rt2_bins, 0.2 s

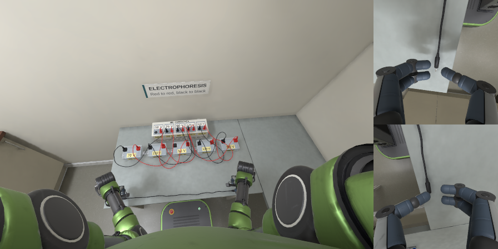R 228 -325 868, 10 0 -100, 99 -4 10, 18, tips 0 -18 129, 12 17 130, -12 17 130. L 232 380 869, 9 0 -100, -100 1 -9, 18, tips 0 18 129, 12 -17 131, -12 -17 131. Base. Camera 100 -7 1832, 55 -5 -84, -9 -100 0

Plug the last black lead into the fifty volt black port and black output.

0 123 128 125 127 132 128 219 128 128 128 128 128 128 128 128 128 128 129 124 127 129 128 220 128 128 128 128 128 128 128 128 128 128 128 128
